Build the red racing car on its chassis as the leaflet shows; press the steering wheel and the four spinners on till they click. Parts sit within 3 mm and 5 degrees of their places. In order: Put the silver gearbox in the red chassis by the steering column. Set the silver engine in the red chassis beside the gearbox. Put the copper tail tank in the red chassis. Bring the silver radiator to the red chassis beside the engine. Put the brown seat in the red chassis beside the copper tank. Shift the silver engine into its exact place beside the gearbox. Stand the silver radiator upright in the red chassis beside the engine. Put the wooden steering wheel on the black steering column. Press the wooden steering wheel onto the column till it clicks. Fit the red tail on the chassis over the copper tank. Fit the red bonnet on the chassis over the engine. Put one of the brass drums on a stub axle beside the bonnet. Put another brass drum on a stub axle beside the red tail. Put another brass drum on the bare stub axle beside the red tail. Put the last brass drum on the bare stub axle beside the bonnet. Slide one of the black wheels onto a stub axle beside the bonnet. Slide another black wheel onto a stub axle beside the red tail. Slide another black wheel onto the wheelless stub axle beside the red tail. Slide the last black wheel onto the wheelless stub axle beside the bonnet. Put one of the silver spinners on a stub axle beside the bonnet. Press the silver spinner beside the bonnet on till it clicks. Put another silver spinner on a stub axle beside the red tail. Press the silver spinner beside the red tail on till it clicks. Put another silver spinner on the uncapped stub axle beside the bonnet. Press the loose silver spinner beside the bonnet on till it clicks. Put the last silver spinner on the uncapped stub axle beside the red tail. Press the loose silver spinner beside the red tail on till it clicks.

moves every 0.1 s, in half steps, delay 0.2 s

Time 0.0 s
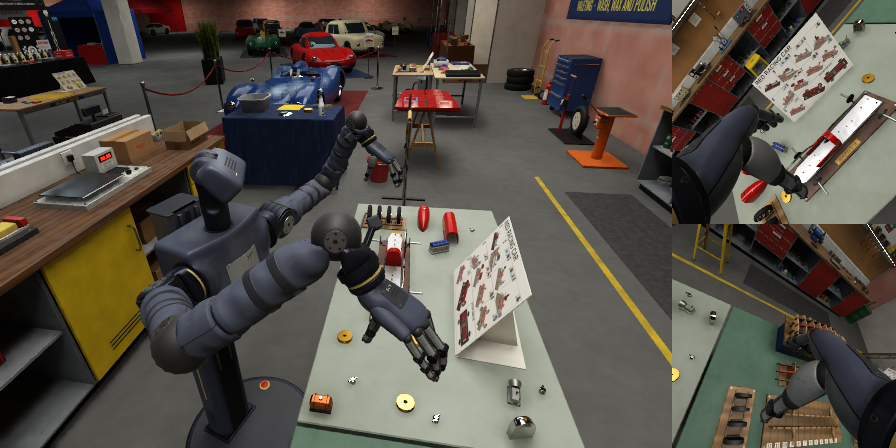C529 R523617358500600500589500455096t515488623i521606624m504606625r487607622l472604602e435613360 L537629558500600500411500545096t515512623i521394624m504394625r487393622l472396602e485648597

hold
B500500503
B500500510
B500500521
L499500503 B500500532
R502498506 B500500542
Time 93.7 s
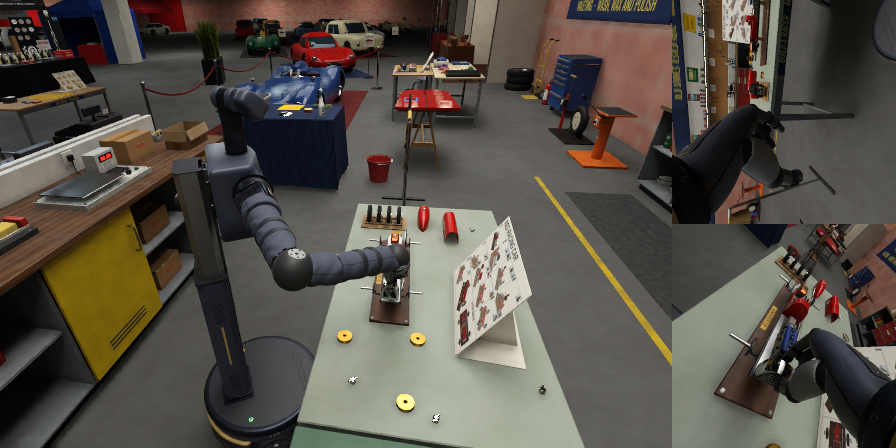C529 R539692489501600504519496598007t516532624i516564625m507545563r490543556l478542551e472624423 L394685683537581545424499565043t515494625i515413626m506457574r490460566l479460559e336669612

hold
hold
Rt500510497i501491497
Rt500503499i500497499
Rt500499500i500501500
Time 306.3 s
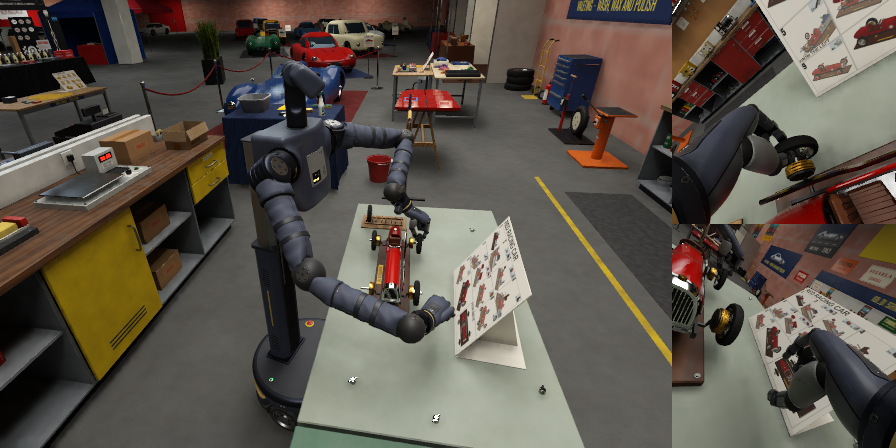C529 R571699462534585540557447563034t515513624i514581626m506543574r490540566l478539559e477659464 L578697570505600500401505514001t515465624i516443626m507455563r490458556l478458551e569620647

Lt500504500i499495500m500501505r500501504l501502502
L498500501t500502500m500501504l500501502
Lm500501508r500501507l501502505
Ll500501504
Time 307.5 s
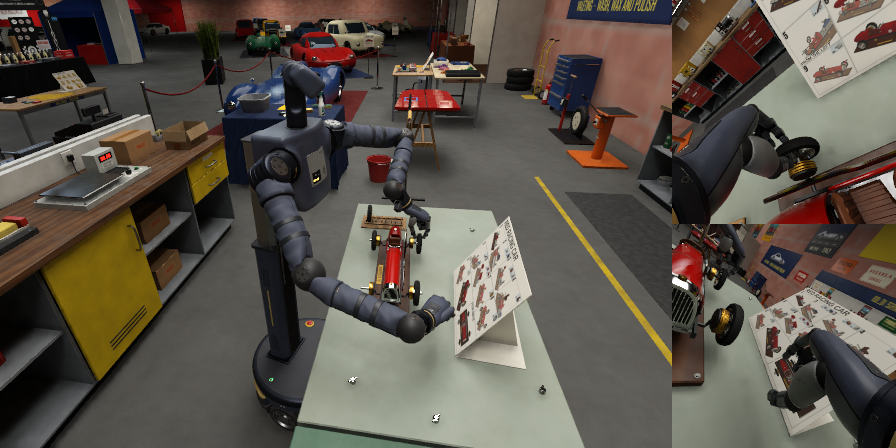C529 R571699462534585540557447563034t515513624i514581626m506543574r490540566l478539559e477659464 L578694570505600500401505514008t515470624i515437626m506457574r490460565l478461559e569619648

hold
Lt500494500i501506500
hold
Lt500499500i500505500
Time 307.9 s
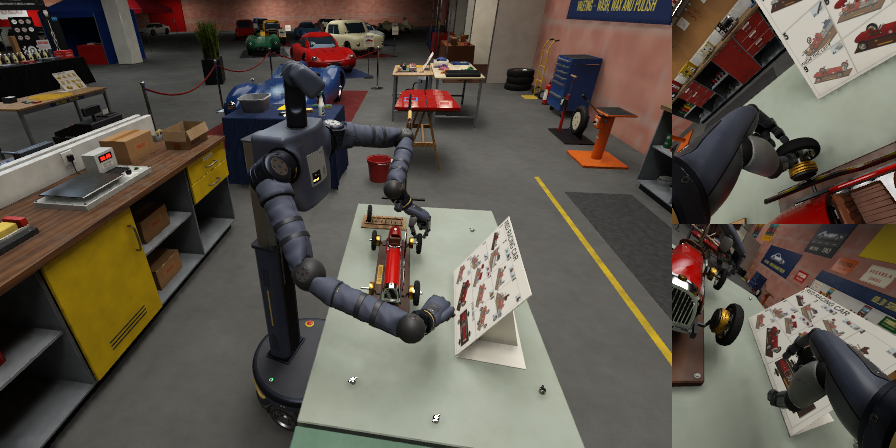C529 R571699462534585540557447563034t515513624i514581626m506543574r490540566l478539559e477659464 L578694570505600500401505514007t515469625i515437626m506457574r490459566l479461559e569619648

Lt501494498i501506498
Lt501488496i501511496m500500497r500500497l500500498
Lt502483494i503514494
L498500501l501500497
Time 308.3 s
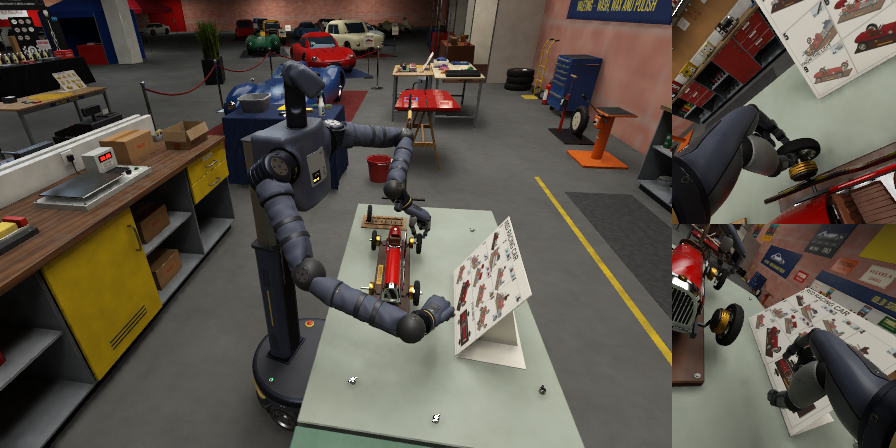C529 R571699462534585540557447563034t515513624i514581626m506543574r490540566l478539559e477659464 L578694570505600500401505514005t515468625i516439626m506457574r490459566l479461559e569619648

L494498502t502484495i503516495m500500497r500500497
L490498501m501500497l501500498
L488500502m501500497r500500497l500500498
L486500503m500500497r500500497l500500498
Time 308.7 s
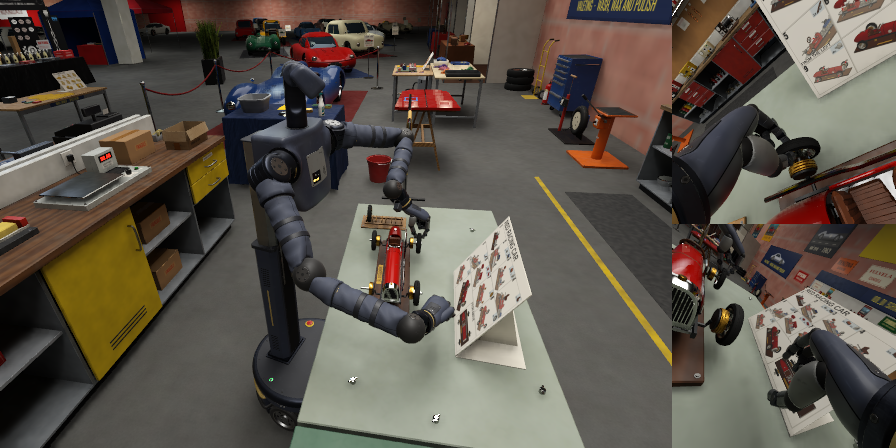C529 R571699462534585540557447563034t515513624i514581626m506543574r490540566l478539559e477659464 L578694570506600500401506513003t515466624i517439626m506456570r491460562l479461556e569619648

L486500503
L490500501m500500497r499499497l500499498
hold
Lm500500497l500499498
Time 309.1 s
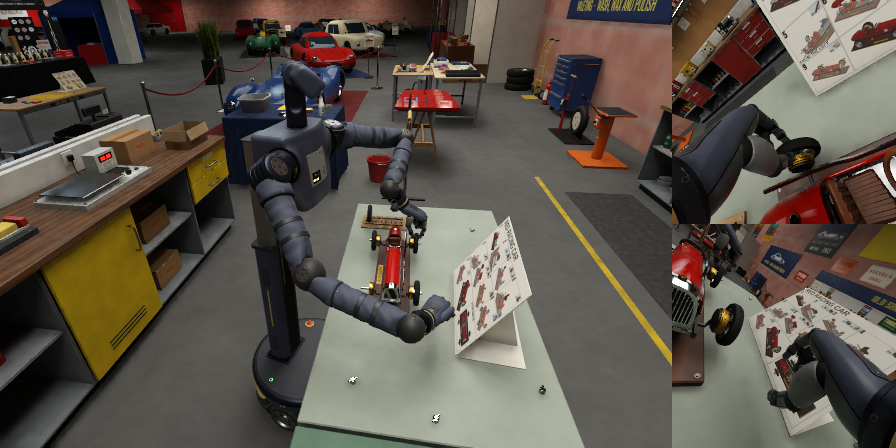C529 R571699462534585540557447563034t515513624i514581626m506543574r490540566l478539559e477659464 L575694571506600500401506513003t515466624i517440626m506456567r491460559l479461554e569620648

hold
Lm500499498r500499499l500499499
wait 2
L498498501r500498499
hold
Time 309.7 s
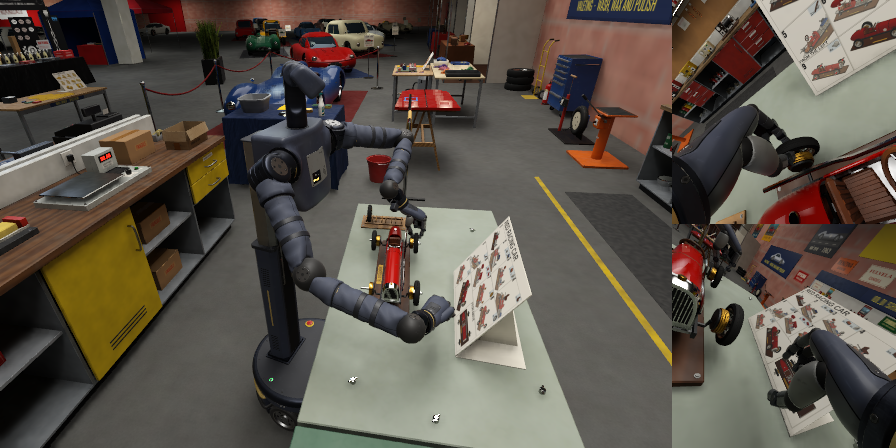C529 R571699462534585540557447563034t515513624i514581626m506543574r490540566l478539559e477659464 L575694571506600500401505513004t515466624i517440626m507455563r490458556l478459551e569620648

hold
Lt501493498i501508497r500501500
L500498500t500501500i500501500
L500494500t500502500i500499500
L500486500t500503500i500498500e504484499
L500474500t500503500i500497500e503482501
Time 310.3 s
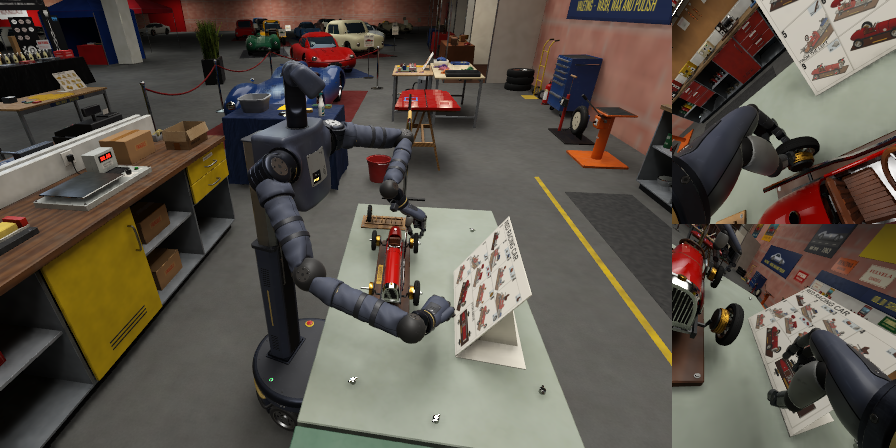C529 R571699462534585540557447563034t515513624i514581626m506543574r490540566l478539559e477659464 L575694571505600500401505514005t515467624i517439626m507455563r490458556l478458551e569620648

L500462500i500497500e501478504
L500454500t500501500i499497500m500501502r500501502l500501501
L500452500i499499499m500501506r500501504l501502503
L500470500i499500499m500502507r500503505l501502506
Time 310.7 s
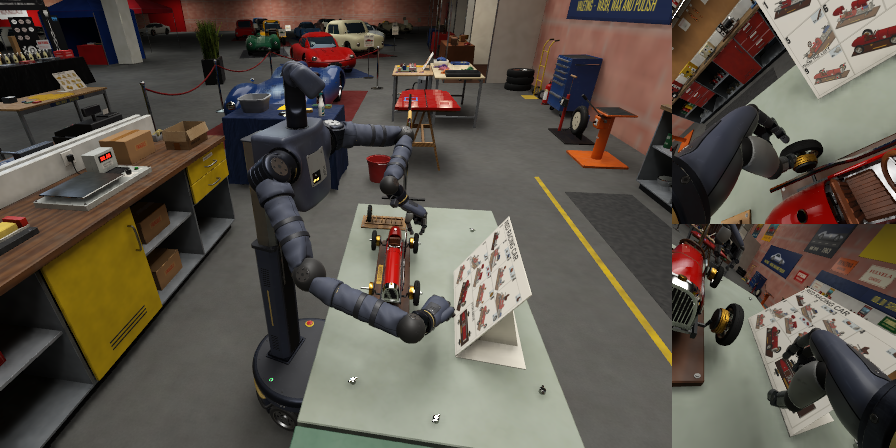C529 R571699462534585540557447563034t515513624i514581626m506543574r490540566l478539559e477659464 L575689571505600500401505514010t515470624i517435626m507455563r490458556l478458551e569616648

Li499501499m500500505r500501506
Lm500500502
Lm500500502r500499503l500500502
Li500501500r500500502l500500502
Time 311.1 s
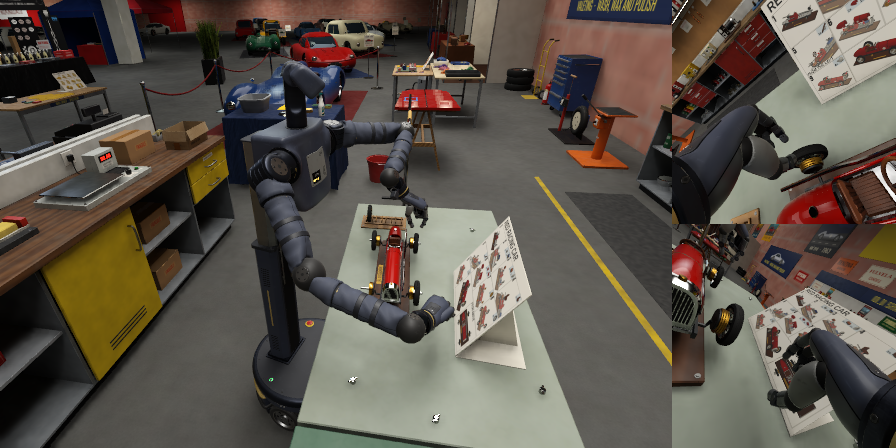C529 R571699462534585540557447563034t515513624i514581626m506543574r490540566l478539559e477659464 L574682571505600500401505514009t515470624i515435625m507457570r490460561l479461556e569613649

Lm500500502r500500502
L497486499503506501500t500503500i500498500m500500502
L494464496508518504500i500497500m499500502
L488444491513530506500t500503500m499500502r500500501
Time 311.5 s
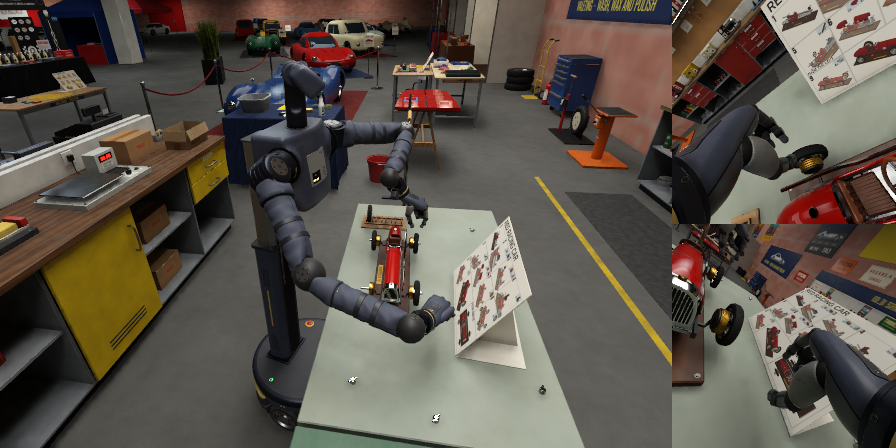C529 R571699462534585540557447563034t515513624i514581626m506543574r490540566l478539559e477659464 L574682571505600500401505514009t515471624i515435625m507457572r490460565l479461559e569613649

Re499500498 L481430490517542507500m500499502e497444510
L480422490517548507500m500499501e494436513
L478424491517552505500
L476430492516552503500
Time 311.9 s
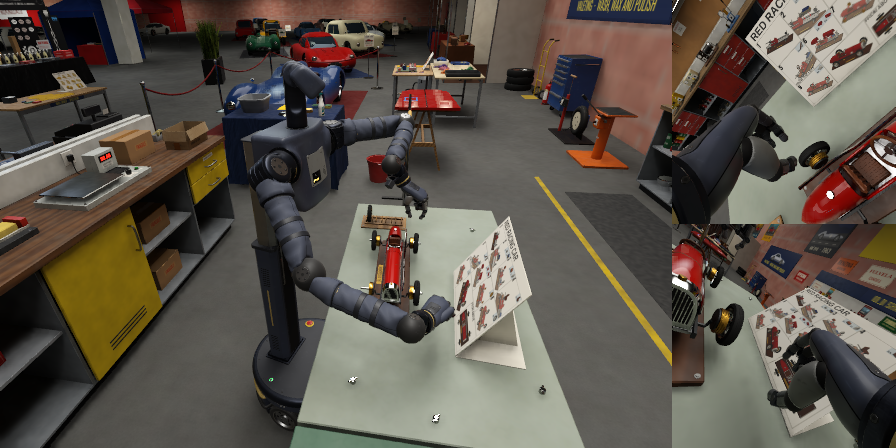C529 R571699462534585540557447563034t515513624i514581626m506543574r490540566l478539559e477659464 L572669569503600510408499539014t515474624i515432625m506457574r490460566l479461559e569605651

L476434494515552501500
L475440496515554501500
L476448498515554499500
L478456497515554499500
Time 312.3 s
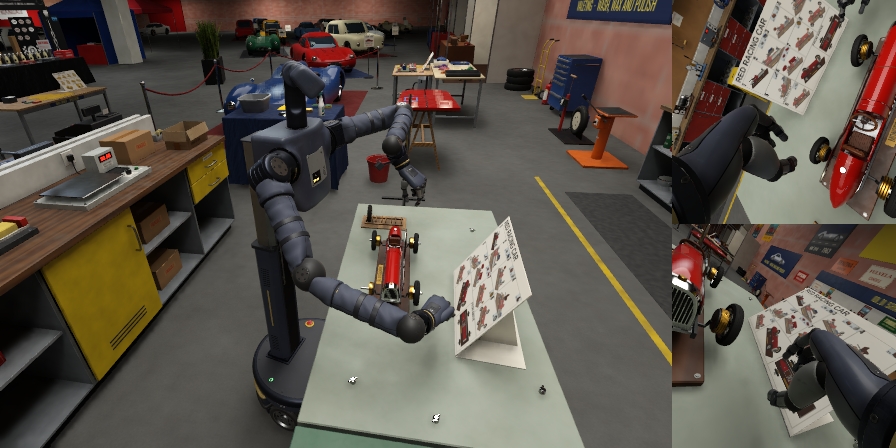C529 R571699462534585540557447563034t515513624i514581626m506543574r490540566l478539559e477659463 L566653568507598520431491572014t515474624i515432625m506456574r490460566l479461559e567594654

L480462499515554499500e490472508
L484470502514552497500
L485480505516552496500
L490490508516552498500
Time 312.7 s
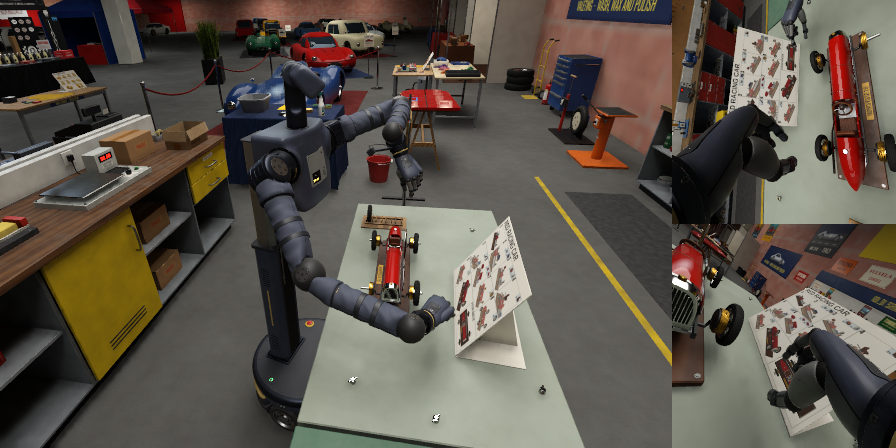C529 R571699462534585540557447563034t515513624i514581626m506543574r490540566l478539559e477659463 L562644568518595526465482592014t515474624i515432625m506456574r490460566l479461559e565588656

L493500511516552498500
L497512516519552500500
L501524525520552501500
L504538535522550503500
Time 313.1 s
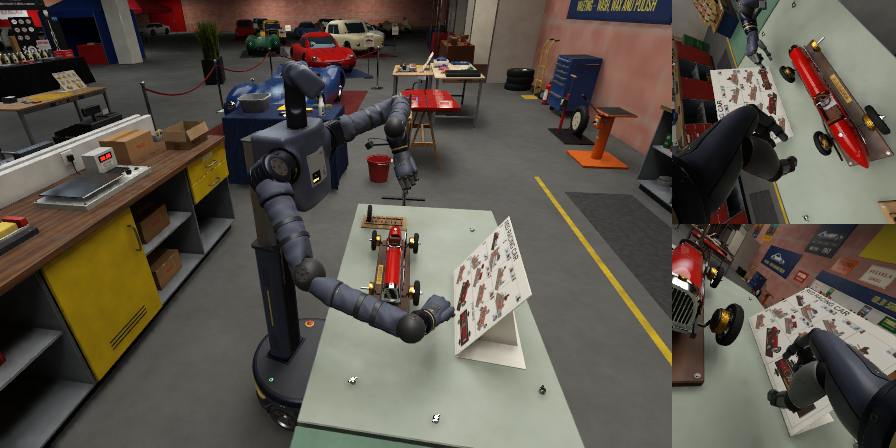C529 R571699462534585540557447563034t515513624i514581626m506543574r490540566l478539559e477659463 L560642570531591528503470595014t515474624i515432625m506456574r490460566l479461559e564587657

L505548543525548506500
L503554554526548508500e495518521
L502558565525548510500e489520529
L497562575524548515500
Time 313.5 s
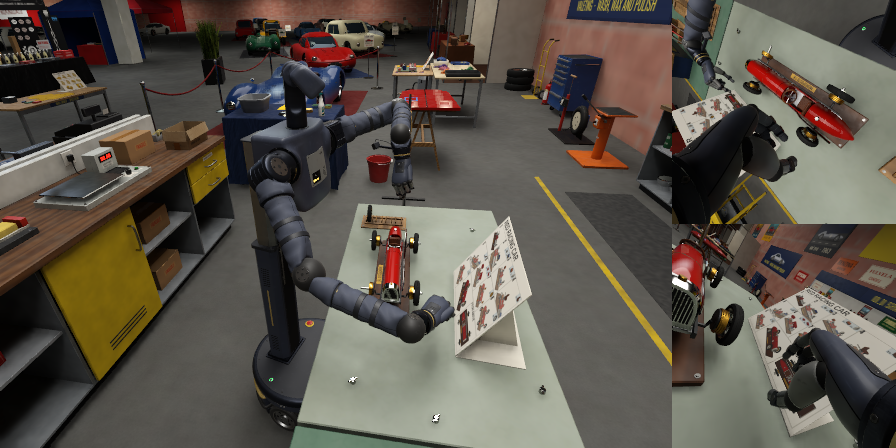C529 R571699462534585540557447563034t515513624i514581626m506543574r490540566l478539559e477659463 L561651578539587530538455581014t515474624i515432625m506456574r490460566l479461559e564591659

L490562584525548517500
L484560591524546519500
L479558595521544522500
L471554596518544527500
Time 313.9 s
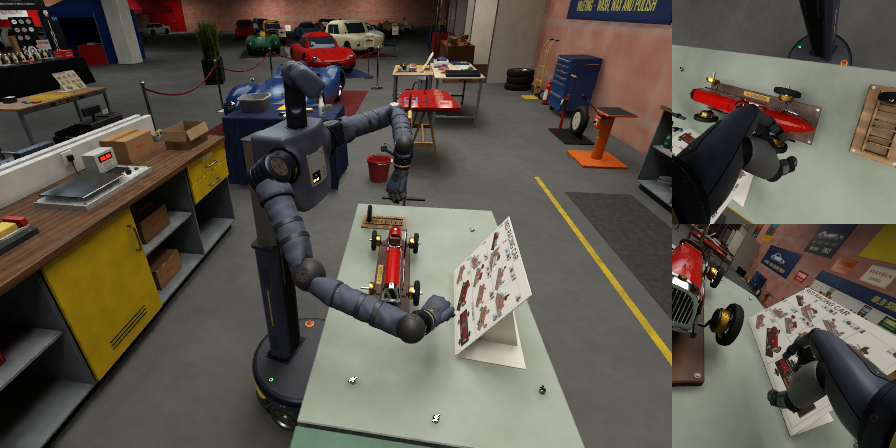C529 R571699462534585540557447563034t515513624i514581626m506543574r490540566l478539559e477659463 L560665596541586531569449551014t515474624i515432625m506456574r490460566l479461559e561597667

L462548596515544531500
L453542595512542534500
L446538594508540535500
L443536589505538537500
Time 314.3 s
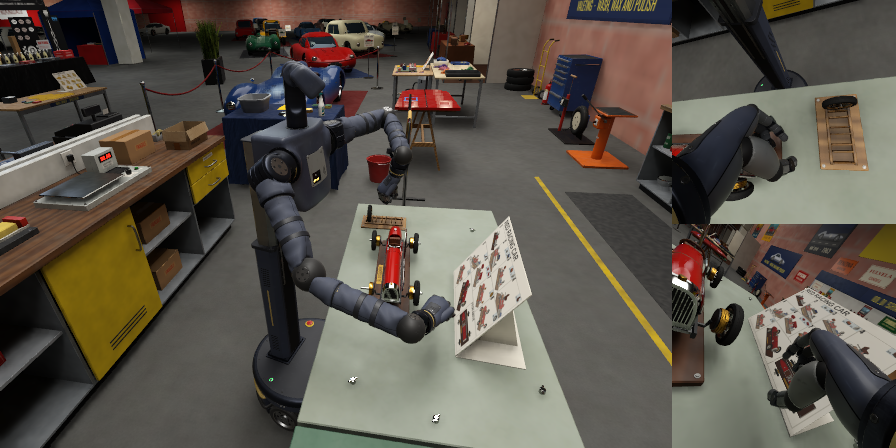C529 R571699462534585540557447563034t515513624i514581626m506543574r490540566l478539559e477659464 L553676617532590530591462518014t515474624i515432625m506456574r490460566l479461559e553603677

L441532583502536540500
L447530570500530536500
L458530553499522528500
L474524535498514518500
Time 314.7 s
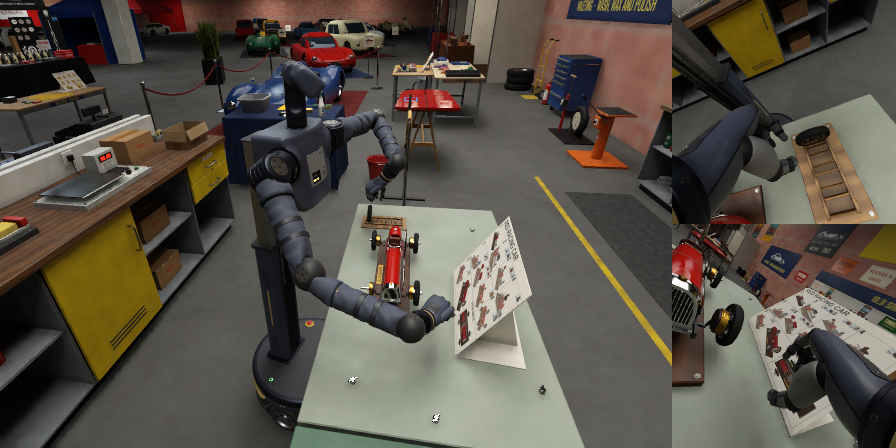C529 R571699462534585540557447563034t515513624i514581626m506543574r490540566l478539559e477659464 L538685638510596525599492488014t515474624i515432625m506456574r490460566l479461559e540608689

L490510514
L498502501
hold
hold
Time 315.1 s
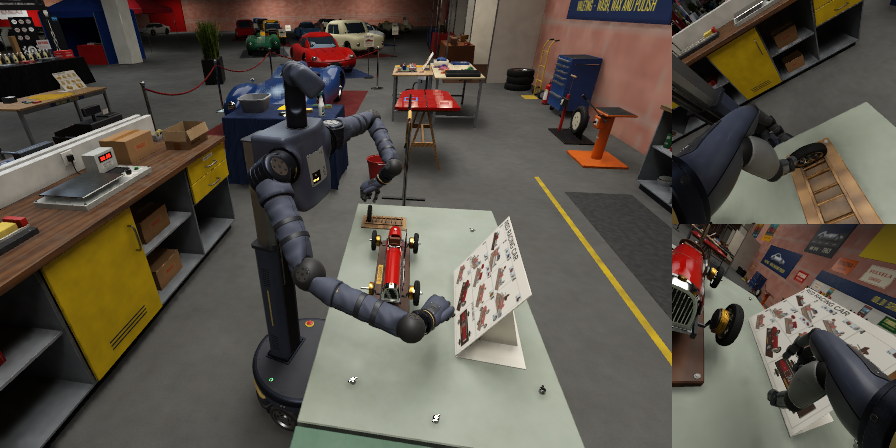C529 R571699462534585540557447563034t515513624i514581626m506543574r490540566l478539559e477659464 L534688642504597523598500482014t515474624i515432625m506456574r490460566l479461559e538609690

hold
hold
L503500501
hold
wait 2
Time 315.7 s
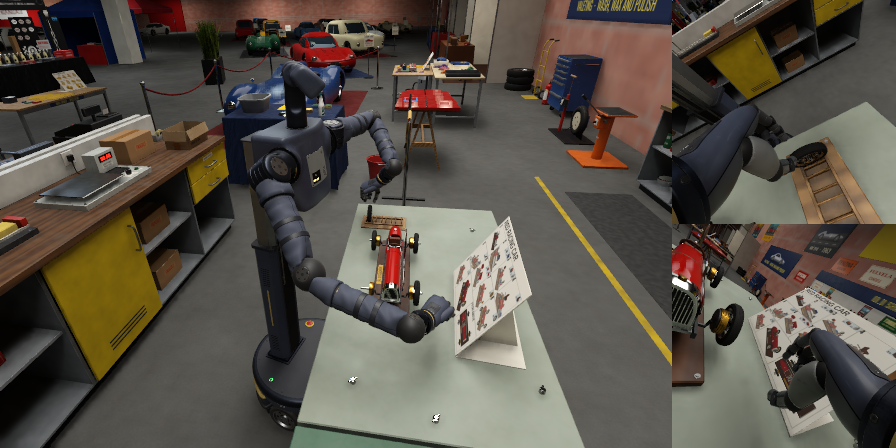C529 R571699462534585540557447563034t515513624i514581626m506543574r490540566l478539559e477659463 L534688642504597523598500482014t515474624i515432625m506456574r490460566l479461559e538609690

L499522504
L500544511
L500550513
L502544512
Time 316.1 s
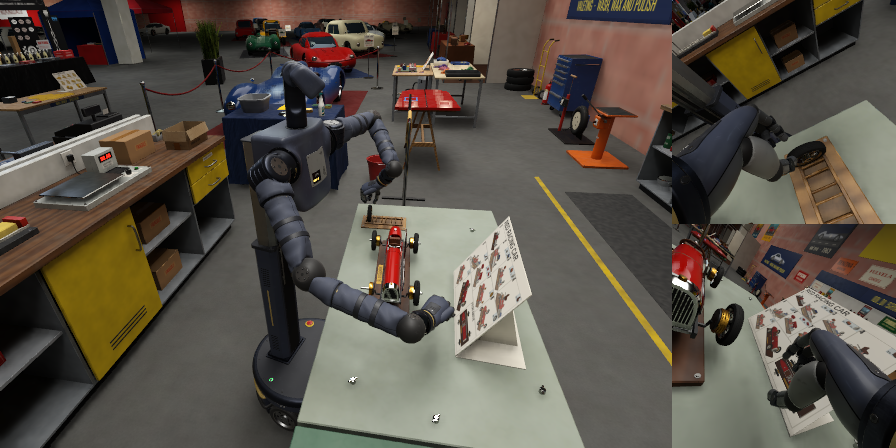C529 R571699462534585540557447563034t515513624i514581626m506543574r490540566l478539559e477659463 L534692643504597524598500482014t515474624i515432625m506456574r490460566l479461559e538609690

L501534508500500500500
L500524506
L499512504
L499504503
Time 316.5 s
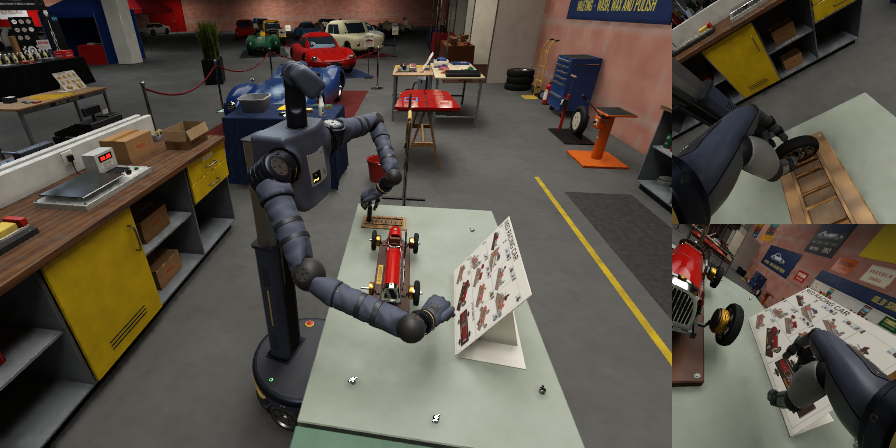C529 R571699462534585540557447563034t515513624i514581626m506543574r490540566l478539559e477659463 L534701645504597524598500482014t515474624i515432625m506456574r490460566l479461559e541611688

hold
hold
Lt500496500i500504500
Lt500495500i500505500
Lt500495500i500505500
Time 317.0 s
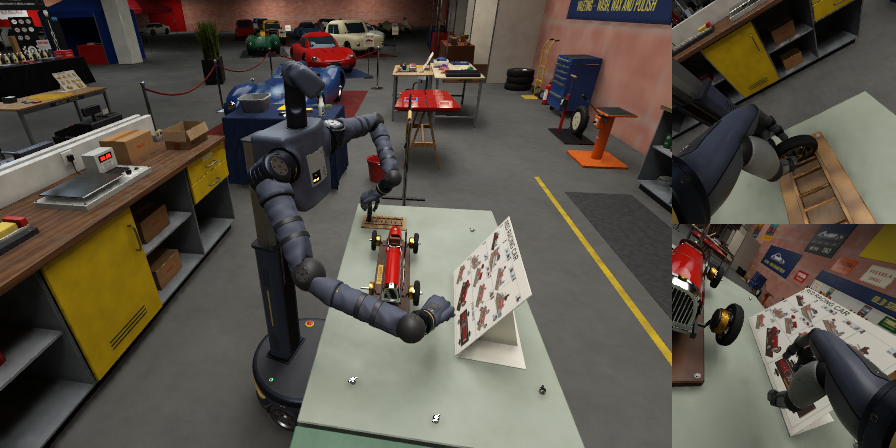C529 R571699462534585540557447563034t515513624i514581626m506543574r490540566l478539559e477659463 L534702646504597524598500482014t515474624i515432625m506456574r490460566l479461559e541612688

Lt500496500i500505500
Lt500496500i500505500
Lt500496500i500505500
Lt500496500i501506500
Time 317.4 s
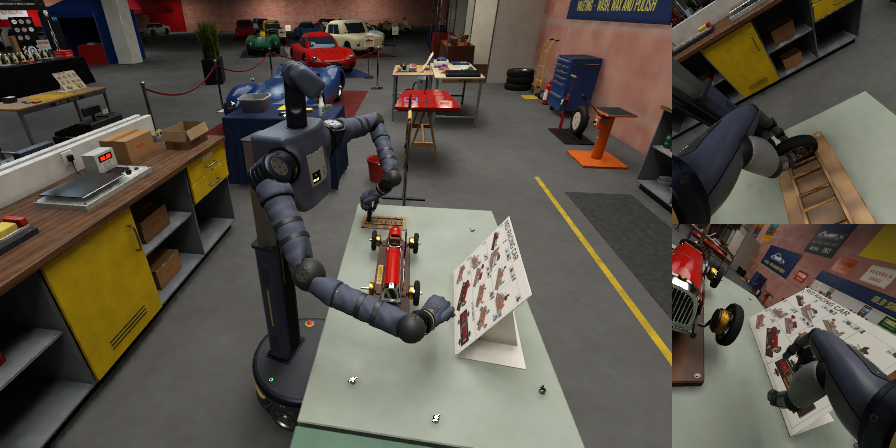C529 R571699462534585540557447563034t515513624i514581626m506543574r490540566l478539559e477659463 L534702646504597524598500482006t515468624i515438626m506456574r490460566l479461559e541612688

Lt500496500i501506500
Lt500499500i500502500
Lt501494498i501506498m500500499r500500499
Lt501489496i502511495m500500497r500500497l500500498
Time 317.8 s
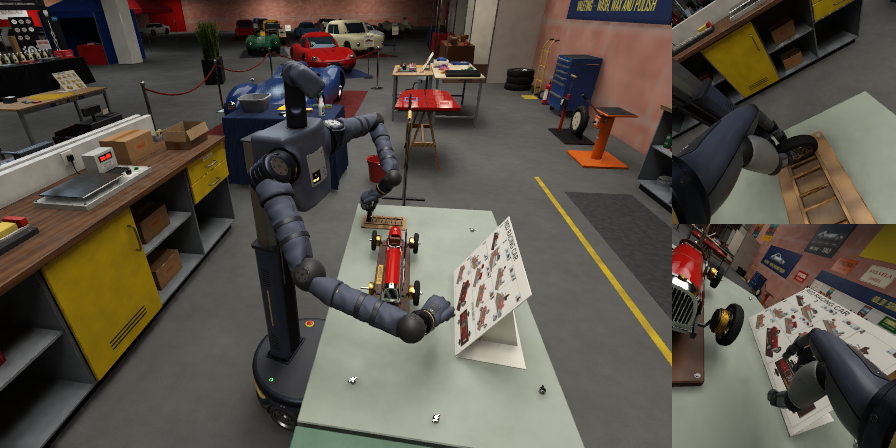C529 R571699462534585540557447563034t515513624i514581626m506543574r490540566l478539559e477659463 L534702646504597524598500482001t515465625i516443626m506456574r490460566l479461559e541612688

Lt501485495i502514494l501500497
Lm500500497r500500497
Li502513495m500500497r500500497l501499498
Lm500500497r500500497l500500498
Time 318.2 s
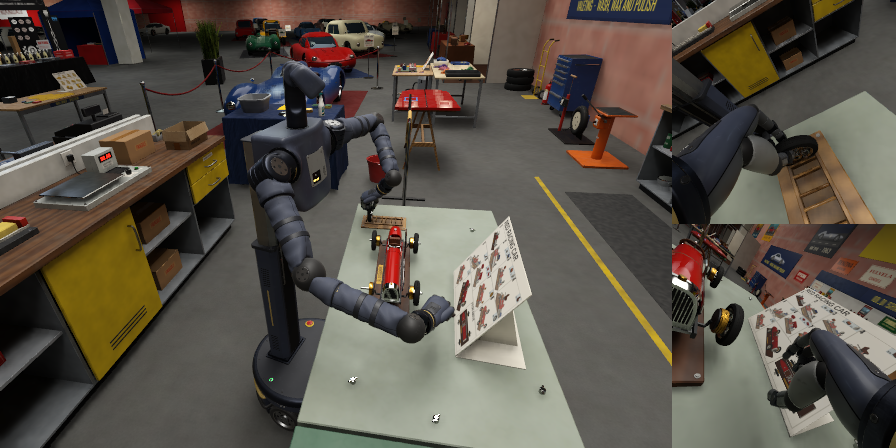C529 R571699462534585540557447563034t515513624i514581626m506543574r490540566l478539559e477659464 L534702646504597524598500482000t515463624i516444625m506456572r490460563l479461557e541612688

Lm500500497r500500497l500500498
hold
L500496500m500500497r500500497l500499498
L500480500
L499460498
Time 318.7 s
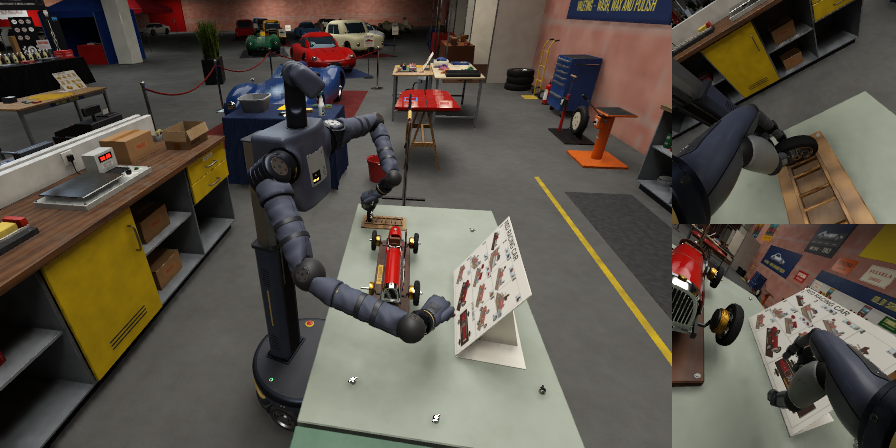C529 R571699462534585540557447563034t515513624i514581626m506543574r490540566l478539559e477659463 L534702646504597524598500482000t515463624i516444625m506456568r491460560l479460554e541612688

L499440490t502486495m500500497r499499498l500499498
L494428477
L485446440496500501500
L477474402493500505500m500499498r500498499e575498443
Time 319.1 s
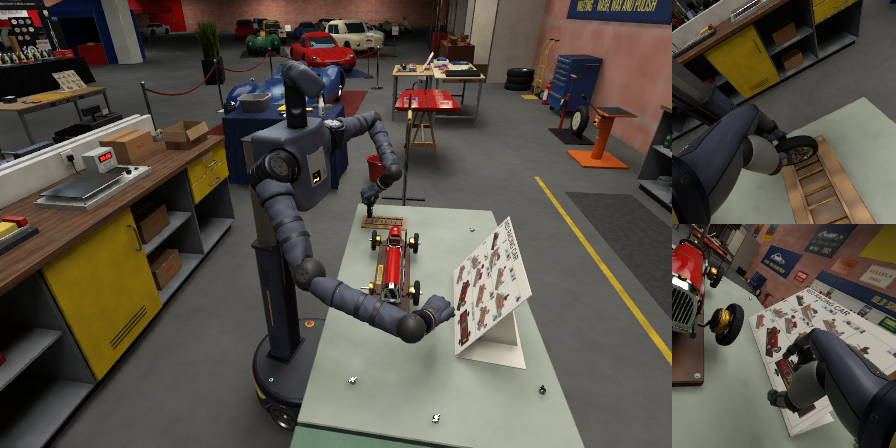C529 R571699462534585540557447563034t515513624i514581626m506543574r490540566l478539559e477659463 L534694645504597523598500482000t515463624i516444625m506456566r490460558l479459553e538610690

L475494382491500505500
L475502377491498503500
L471508379489498504500
L468510382487500505500
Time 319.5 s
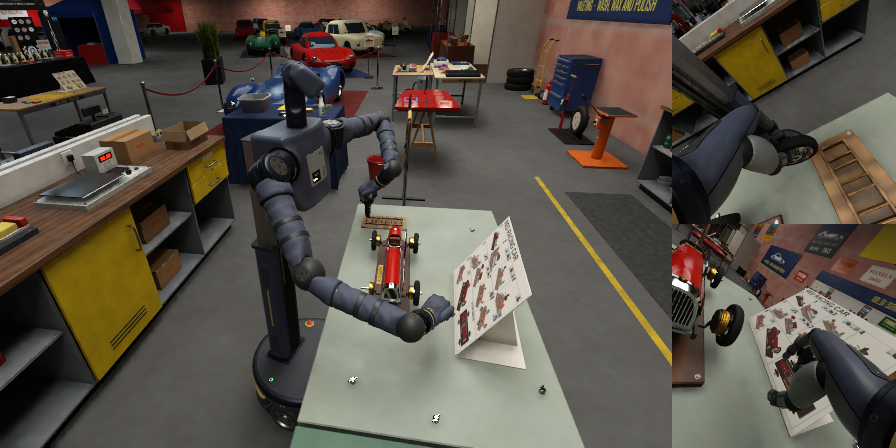C529 R571699462534585540557447563034t515513624i514581626m506543574r490540566l478539559e477658464 L530686626503598519598501482000t515463624i516444625m506455563r490458556l478459551e550610680

L470510381485500505500e558524394
L472512380485500505500e548524396
L474512380484500504500e536528398
L472512380484500504500e526530399
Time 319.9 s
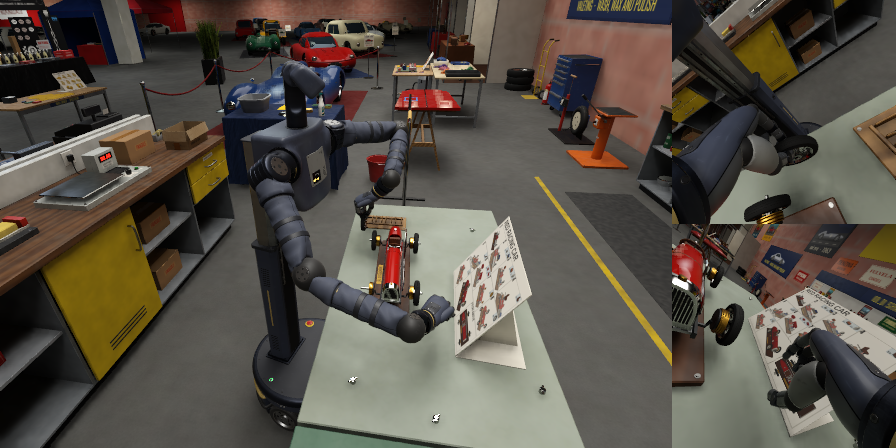C529 R571699462534585540557447563034t515513624i514581626m506543574r490540566l478539559e477659464 L524688600500599511598502482000t515463624i516444625m506455562r490458556l478459551e566615657

L470510381485498505500e516530397
L469510379485498505500e508530399
L471512379484500504500e500530400
L472512380484500504500e493530403
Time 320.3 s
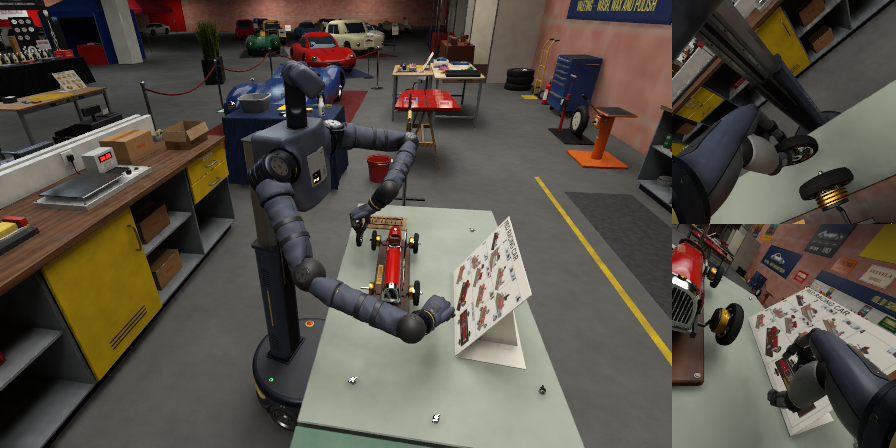C529 R571699462534585540557447563034t515513624i514581626m506543574r490540566l478539559e477659463 L518691573496600501598504482000t515463624i516444625m506455562r490458556l478459551e572621633

L472512380485500505500e485530405
L472512380485500505500e479528406
L473510378484498504500e473524408
L476512379486498503500
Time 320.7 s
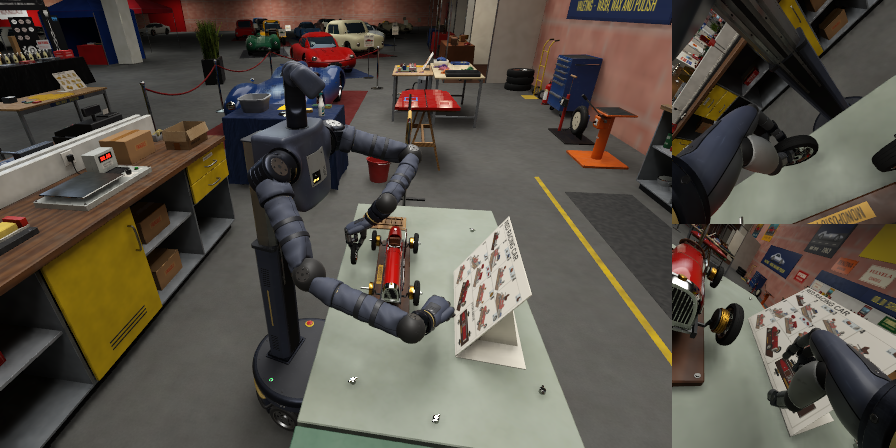C529 R571699462534585540557447563034t515513624i514581626m506543574r490540566l478539559e477659463 L511693546493599491598505481000t515463624i516444625m506455562r490458556l478459551e571628611

L483512381488500502500
L491512386490500501500
L512506411492500501500
L530504442494500500500e474520469
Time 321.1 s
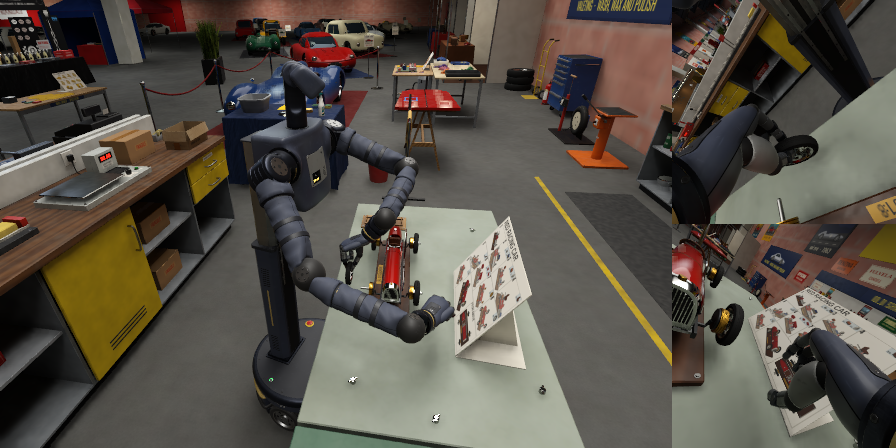C529 R571699462534585540557447563034t515513624i514581626m506543574r490540566l478539559e477659463 L506695520490598482598506481000t515463624i516444625m506455562r490458556l478459551e563633591

L524502472
L508502493
hold
hold
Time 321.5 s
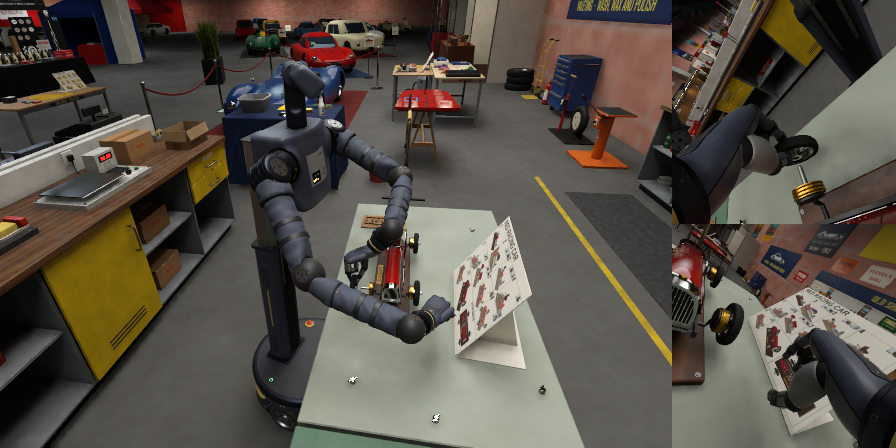C529 R571699462534585540557447563034t515513624i514581626m506543574r490540566l478539559e477659464 L510696506489597479598506480000t515463624i516444625m506455562r490458556l478459551e557637582

hold
hold
L508500499499496503500
L514500497499492503500
